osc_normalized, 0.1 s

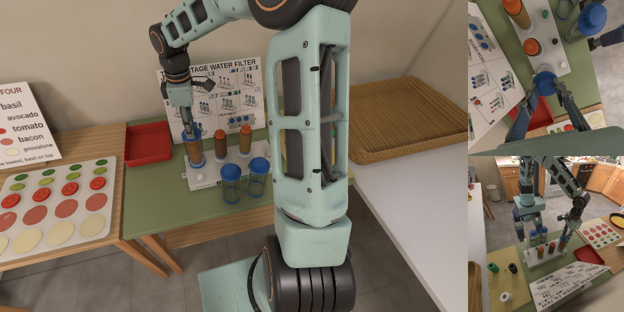R 522 118 217, -1 0 -100, -99 14 1, 36. Base. Head -15 52. Camera -7 115 714, 60 -16 -78, -26 -96 0

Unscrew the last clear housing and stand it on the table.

[0.003, -0.001, 0.001, 0.005, -0.002, 0.330, 0.63, 0.000, 0.000, 0.000, 0.000, 0.000]
